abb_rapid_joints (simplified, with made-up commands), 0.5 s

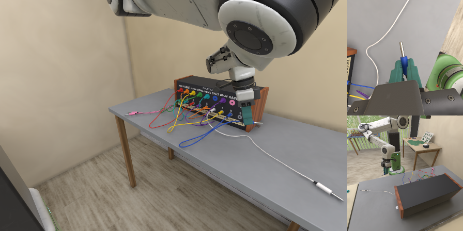R joints 108 81 -128 141 39 -79 111, 568 -272 1012, 10 -24 -97, -92 -40 0, 12. Torso joints 599. Base. Camera 18 -404 1289, 67 59 -45, 65 -76 -3
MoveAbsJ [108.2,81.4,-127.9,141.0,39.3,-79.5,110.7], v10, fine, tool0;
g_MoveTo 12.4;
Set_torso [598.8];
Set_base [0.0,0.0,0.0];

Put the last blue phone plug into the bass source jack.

MoveAbsJ [103.3,81.7,-128.2,145.1,38.4,-81.4,109.1], v100, fine, tool0;
g_MoveTo 0.3;
